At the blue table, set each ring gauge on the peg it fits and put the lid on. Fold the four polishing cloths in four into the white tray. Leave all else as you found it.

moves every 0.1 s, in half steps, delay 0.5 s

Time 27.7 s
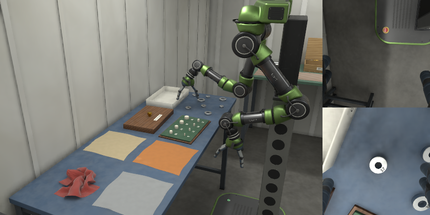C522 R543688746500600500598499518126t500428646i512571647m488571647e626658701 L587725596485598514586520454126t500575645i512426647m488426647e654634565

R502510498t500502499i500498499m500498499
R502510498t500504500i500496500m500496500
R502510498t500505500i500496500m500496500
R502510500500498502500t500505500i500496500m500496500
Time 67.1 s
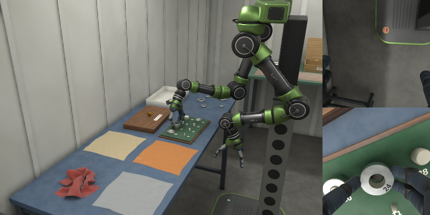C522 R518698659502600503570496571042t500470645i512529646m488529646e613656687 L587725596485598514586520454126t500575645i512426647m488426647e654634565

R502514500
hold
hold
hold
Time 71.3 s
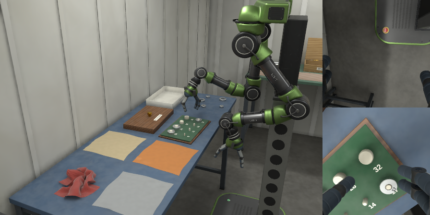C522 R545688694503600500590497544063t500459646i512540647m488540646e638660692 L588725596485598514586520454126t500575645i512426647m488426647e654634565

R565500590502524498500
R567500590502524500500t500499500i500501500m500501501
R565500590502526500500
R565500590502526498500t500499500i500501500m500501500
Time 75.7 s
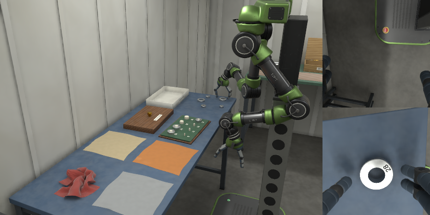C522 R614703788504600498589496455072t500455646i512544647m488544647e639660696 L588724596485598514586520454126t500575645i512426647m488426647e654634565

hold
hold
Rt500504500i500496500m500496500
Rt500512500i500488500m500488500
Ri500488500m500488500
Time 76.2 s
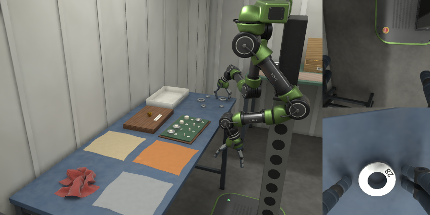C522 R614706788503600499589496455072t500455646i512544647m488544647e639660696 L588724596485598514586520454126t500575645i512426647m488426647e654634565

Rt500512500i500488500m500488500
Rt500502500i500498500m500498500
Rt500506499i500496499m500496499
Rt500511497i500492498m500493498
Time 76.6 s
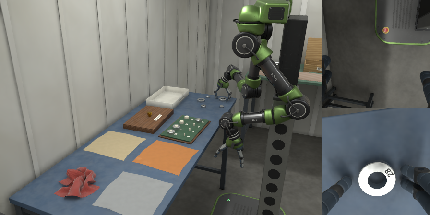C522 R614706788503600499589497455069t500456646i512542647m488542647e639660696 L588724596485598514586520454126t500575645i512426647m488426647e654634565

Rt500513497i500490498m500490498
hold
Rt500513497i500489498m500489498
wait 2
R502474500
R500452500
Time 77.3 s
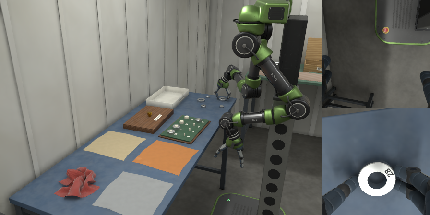C522 R614706788503600499589496455047t500467645i512532646m488531646e639660696 L588724596485598514586520454126t500575645i512426647m488426647e654634565

R500432498
R496430492
R489436484
R479446473500496500500
R466460457500490500500
R456470441500482500500
R445482428500476500500
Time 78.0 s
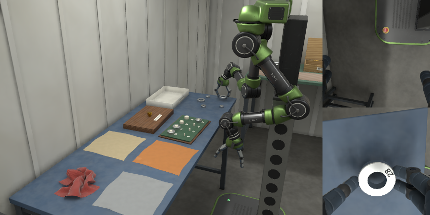C522 R614700788503600499589496455047t500467645i512532646m488532646e639660697 L588724597485598514586520454126t500575645i512426647m488426647e654634565

R439490416498474500500
R433496410498472500500
R431498408498474500500
R431500408500474502500
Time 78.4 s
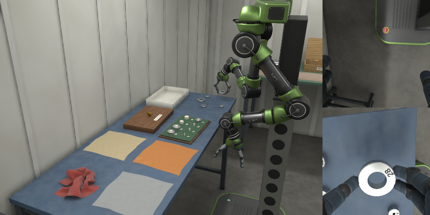C522 R611691784503600499590497457047t500467645i512532646m488532646e639660696 L588724597485598514586520454126t500575645i512426647m488426647e654634565

R431500408500474502500
R431498408500474502500
R431498408498472500500
R431498408498472500500
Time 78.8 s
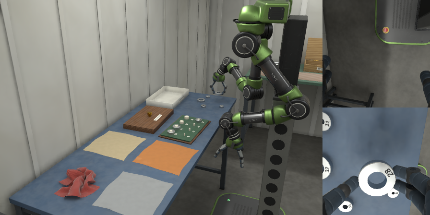C522 R601689771504600499596496471047t500467645i512532646m488532646e641660688 L588724596485598514586520454126t500575645i512426647m488426647e654634565

R431498408498474502500
R431498408498474502500
R431500408498474502500
R431500408498474502500
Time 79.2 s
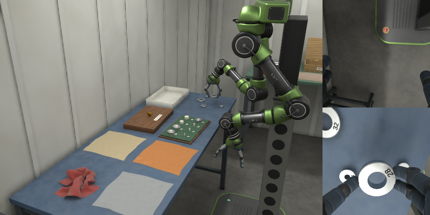C522 R589689755504600500599496486047t500467645i512532646m488532646e645659682 L588724596485598514586520454126t500575645i512426647m488426647e654634565

R431500408498474502500
R429498408498474502500
R429498408500474500500
R429498408500472500500
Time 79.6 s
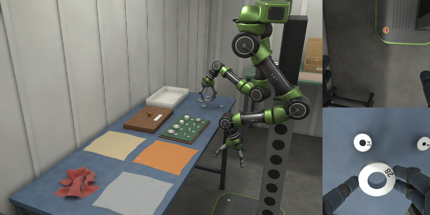C522 R577689739504600501600496503047t500467645i512532646m488532646e650659682 L588725596485598514586520454126t500575645i512426647m488426647e654634565

R431498408498472500500
R429498408498474502500
R429498408498474502500
R429498408498474502500
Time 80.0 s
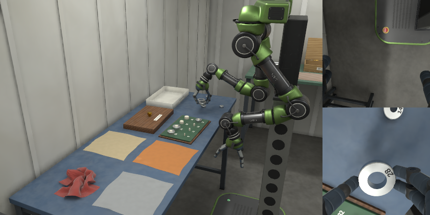C522 R565689724504600501598496518047t500467645i512532646m488532646e651659685 L588725596485598514586520454126t500575645i512426647m488426647e654634565

R429498408498474502500
R431498408498474500500
R431498408498474500500
R435502414498474500500
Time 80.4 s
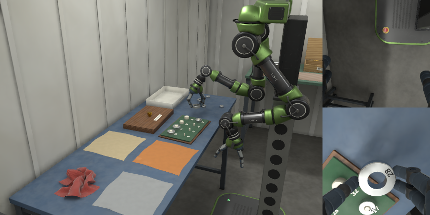C522 R552689708504600502594495534047t500467645i512532646m488532646e645660690 L588725596485598514586520454126t500575645i512426647m488426647e654634565

R443506424498474502500
R458516443498482502500
R473526461
R485538480
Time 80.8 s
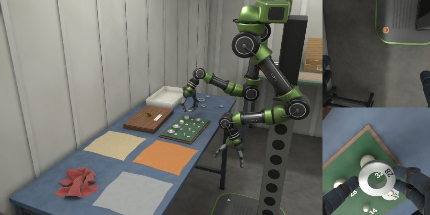C522 R540689692503600502587496548047t500467645i512532646m488532646e635660692 L588725596485598514586520454126t500575645i512426647m488426647e654634565

R496542492500498500500
R500530500
R502514500
hold
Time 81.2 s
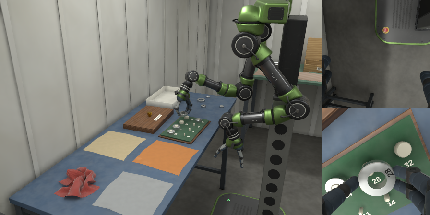C522 R530690679503600503579496561047t500467645i512532646m488532646e624658691 L587725596485598514586520454126t500575645i512426647m488426647e654634565

hold
hold
hold
hold
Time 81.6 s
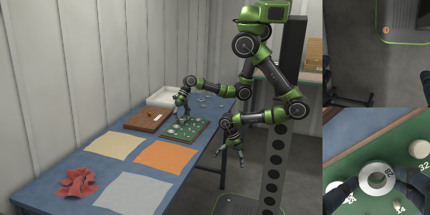C522 R528697676503600502578496562047t500467645i512532646m488532646e624658691 L588725596485598514586520454126t500575645i512426647m488426647e654634565

R502498502
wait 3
R504502500
R504504500
R504508500
R502508500
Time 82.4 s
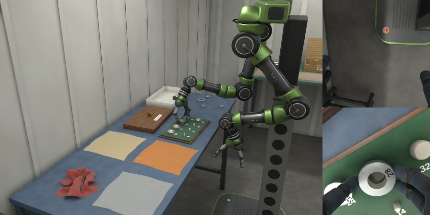C522 R528697677503600502578496562047t500467645i512532646m488532646e624658691 L587725596485598514586520454126t500575645i512426647m488426647e654634565

R502510500
R500510500
R502512500
R502512500
R502510500
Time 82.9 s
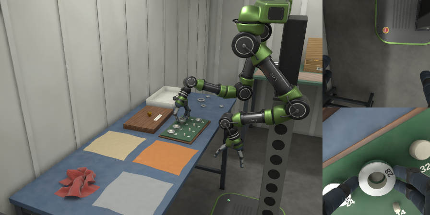C522 R528698677503600502578496562047t500467645i512532646m488532646e624658691 L587725596485598514586520454126t500575645i512426647m488426647e654634565

R502510500
hold
hold
hold
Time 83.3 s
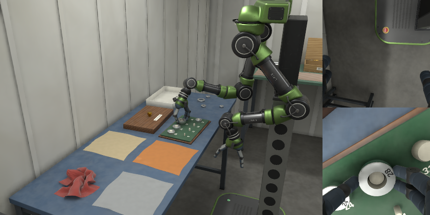C522 R528700677503600502578496562047t500467645i512532646m488532646e625659691 L587725596485598514586520454126t500575645i512426647m488426647e654634565

hold
R502500500t500506499i500494499m500495499
Rt500501500i500499500m500500501
Rt500498500i500502500m500502500
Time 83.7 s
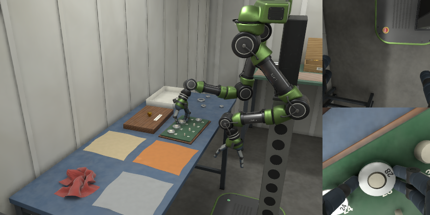C522 R528702677503600502578496562047t500467645i512532646m488531646e625659691 L587725596485598514586520454126t500575645i512426647m488426647e654634565

Rt500497500i500503500m500503500
Rt500496500i500504500m500504500
Rt500493500i500507500m500507500
Rt500492500
Rt500493501
Rt500495501
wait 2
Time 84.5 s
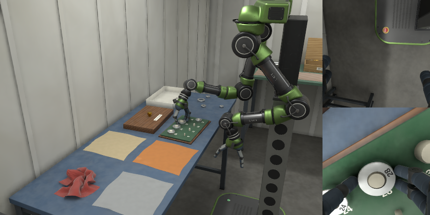C522 R528703677503600502578496562054t500464645i512535646m488535647e625659691 L588725596485598514586520454126t500575645i512426647m488426647e654634565

hold
R500476500
R500454500t500499500
R500436504t500502500
R506436512500502500500t500501500i500499500
R513446528500506500500t500505500i500497500m500497500
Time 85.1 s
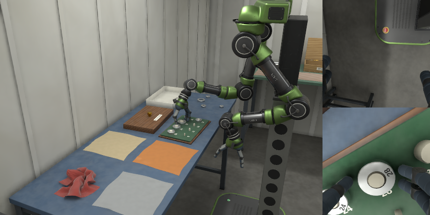C522 R528702677503600502578496562067t500456646i512540646m488540647e625659691 L588725596485598514586520454126t500575645i512426647m488426647e654634565

R520458545500510500500t500501500i500501500m500501500
R528474569500514500500
R535484585500518500500t500498500i500503500m500503500
R539492599500520500500
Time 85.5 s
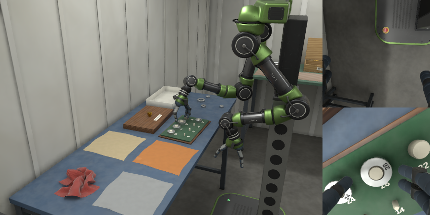C522 R528695677503600502578496562067t500456646i512540646m488540647e624658691 L587725596485598514586520454126t500575645i512426647m488426647e654634565

R542498603500522500500i500502500m500502500
R542500607500522500500
R544500607502522498500t500499500
R544500607502522498500i500501500m500501500
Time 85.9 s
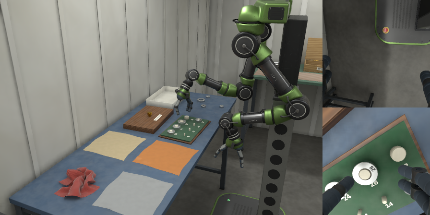C522 R532688685503600502582497557065t500458646i512540646m488540647e626659692 L587725596485598514586520454126t500575645i512426647m488426647e654634565

R544500605502522500500t500498500i500501500m500501500
R544500605502522500500
R542498605502522500500i500502500m500502500
R542498607502522498500
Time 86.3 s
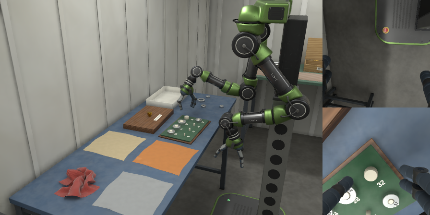C522 R539688703502600501589498546068t500457646i512542646m488542647e632659693 L588725596485598514586520454126t500575645i512426647m488426647e654634565

R542500607502522498500t500499500
R542500607502522500500
R542500605502520500500t500499500i500501500m500501500
R544498607502520500500
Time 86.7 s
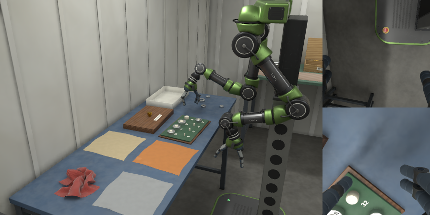C522 R546688721503600501594497534070t500455646i512543646m488543647e635660693 L588725596485598514586520454126t500575645i512426647m488426647e654634565

R544498607502522498500t500499500i500502500m500502500
R544500605500522500500
R542500605500522500500t500498500
R542500605502522500500
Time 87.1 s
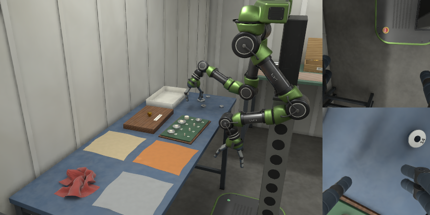C522 R554688740503600500598497521072t500455646i512544646m488544647e635660695 L588725596485598514586520454126t500575645i512426647m488426647e654634565

R542498607502522498500i500501500m500501500
R544498605502522498500
R541500599502520500500
R533512577502516500500
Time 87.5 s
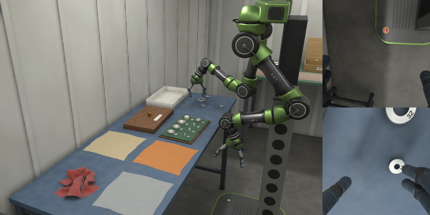C522 R561688758503600500600497509075t500454646i512546646m488546647e633659699 L588725596485598514586520454126t500575645i512426647m488426647e654634565

R522524549502510500500
R511524524
hold
hold
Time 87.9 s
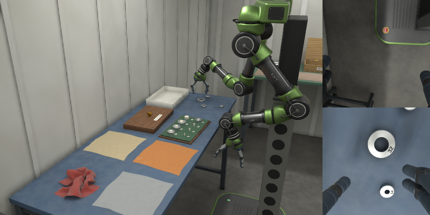C522 R569688776503600499600497495077t500453646i512546646m488546647e630658706 L588725596485598514586520454126t500575645i512426647m488426647e654634565

hold
hold
hold
hold
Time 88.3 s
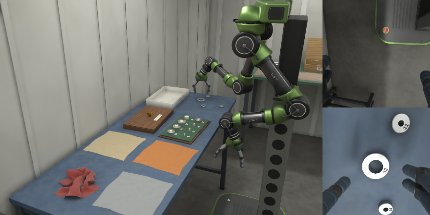C522 R572691785503600499599497490077t500453646i512546646m488546647e629657711 L588724597485598514586520454126t500575645i512426647m488426647e654634565

R500498496
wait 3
R500520498
R500540496
R500552496498500498500
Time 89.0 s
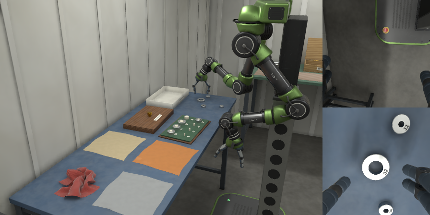C522 R572691785503600500599497490077t500453646i512546646m488546647e629657711 L588724596485598514586520454126t500575645i512426647m488426647e654634565

R500550496
R500542496
R500538496
R500532498
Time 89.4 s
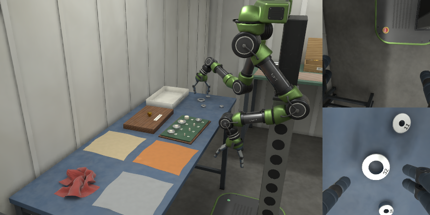C522 R572693785503600500599497490077t500453646i512546646m488546647e629657710 L588724596485598514586520454126t500575645i512426647m488426647e654634565

R500528498
R500518498
hold
hold
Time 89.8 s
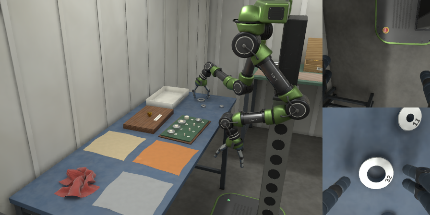C522 R572702784504600499599496490077t500453646i512546646m488546647e629657709 L588724596485598514586520454126t500575645i512426647m488426647e654634565

hold
R502500500500498500500t500508500i500491500m500492500
Rt500511500i500488500m500488500
Rt500511500i500488500m500488500
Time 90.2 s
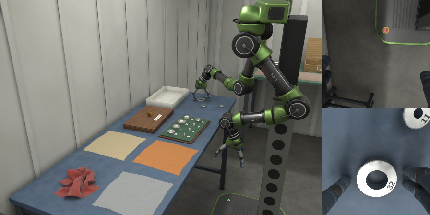C522 R572706784504600499599496490077t500453646i512546646m488546647e630658709 L588724596485598514586520454126t500575645i512426647m488426647e654634565

Rt500511500i500490500m500489500
Rt500504499i500497500m500497500
Rt500508498i500495499m500495499
Rt500513497i500491498m500491498
hold
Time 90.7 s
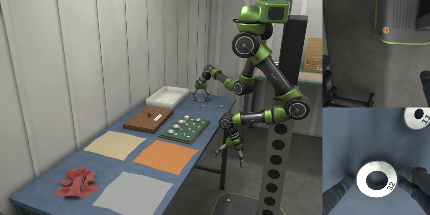C522 R572706784504600499599496490062t500460646i512538647m488538647e630658709 L588725596485598514586520454126t500575645i512426647m488426647e654634565

Rt500514497i500489498m500489498
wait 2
R500476498
R500452498
R498434498
R498430494
R495436484
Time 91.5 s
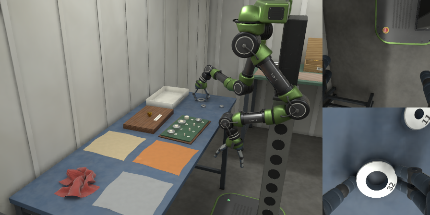C522 R572706784504600499599496490052t500465645i512534646m488534646e630658709 L588725596485598514586520454126t500575645i512426647m488426647e654634565

R491446470
R484460453500494500500
R478470437500486500500
R471480421500480500500
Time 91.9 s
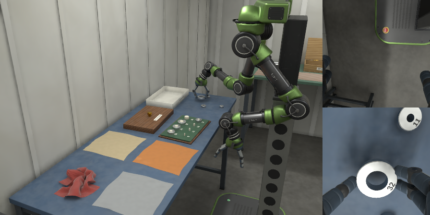C522 R572699784504600499599496490052t500465645i512534646m488534646e630658709 L588724597485598514586520454126t500575645i512426647m488426647e654634565

R467488409500480500500
R464494399500480500500
R462496397500480500500
R462498395500480500500
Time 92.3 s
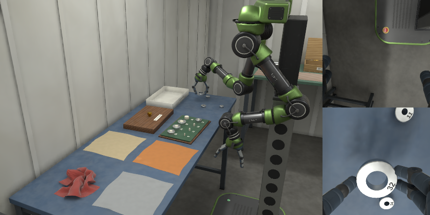C522 R570691779504600499600496492052t500465645i512534646m488534646e629658708 L588724597485598514586520454126t500575645i512426647m488426647e654634565

R460498395498480502500
R460498395498480502500
R462498397498480502500
R462498395500480500500
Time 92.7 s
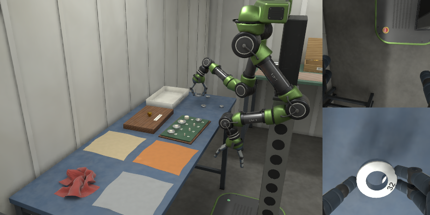C522 R564689763504600501600496504052t500465645i512534646m488534646e631659702 L588725596485598514586520454126t500575645i512426647m488426647e654634565

R462498395500480500500
R460498395500480500500
R462500397498480500500
R462498397498480502500
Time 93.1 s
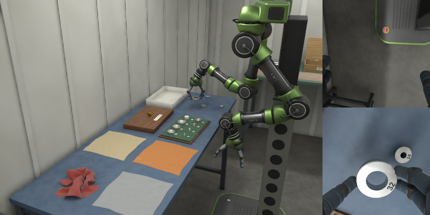C522 R557689746504600501599496516052t500465645i512534646m488534646e634659696 L588725596485598514586520454126t500575645i512426647m488426647e654634565

R462498397498480502500
R462498395498480502500
R462498397498480500500
R465502403498480500500
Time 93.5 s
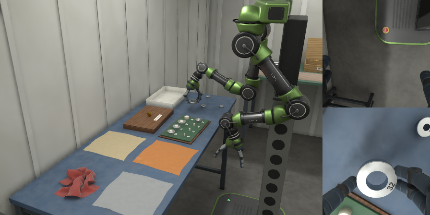C522 R550689728504600502596496528052t500465645i512534646m488534646e636660693 L588725596485598514586520454126t500575645i512426647m488426647e654634565

R469508417500482500500
R478518439
R487528458498494502500
R493536478
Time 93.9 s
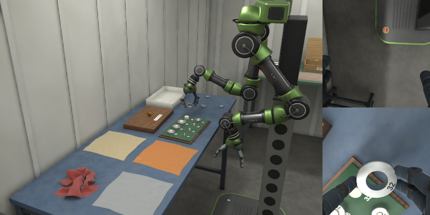C522 R543689710503600502592496539052t500465645i512534646m488534646e636660693 L588725596485598514586520454126t500575645i512426647m488426647e654634565

R498540492
R500530498
R502516500500500500500
hold
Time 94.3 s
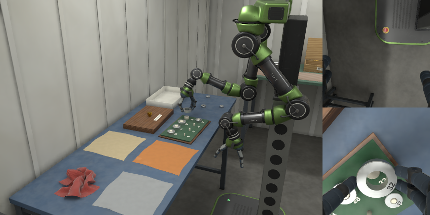C522 R538691696503600503588496548052t500465645i512534646m488534646e633659693 L587725596485598514586520454126t500575645i512426647m488426647e654634565

hold
hold
R502500500
R502504502500498500500
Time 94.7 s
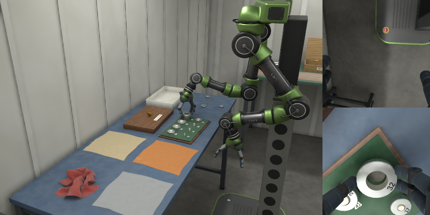C522 R537697695503600502587497548052t500465645i512534646m488534646e634660692 L588725596485598514586520454126t500575645i512426647m488426647e654634565

R502510502
R502512500
R502514500
R502512500
R500512500
R500512500
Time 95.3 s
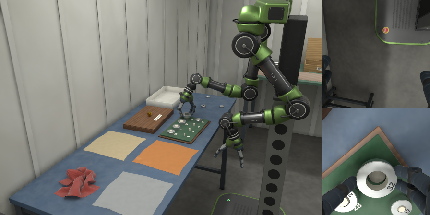C522 R537698695503600502587497549052t500465645i512534646m488534646e634660692 L588725596485598514586520454126t500575645i512426647m488426647e654634565

hold
R502504500
hold
hold
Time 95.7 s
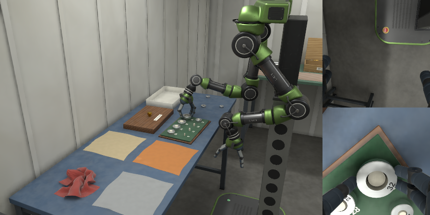C522 R537701695503600502587496549052t500465645i512534646m488534646e635660692 L588725596485598514586520454126t500575645i512426647m488426647e654634565

hold
hold
hold
R502500502
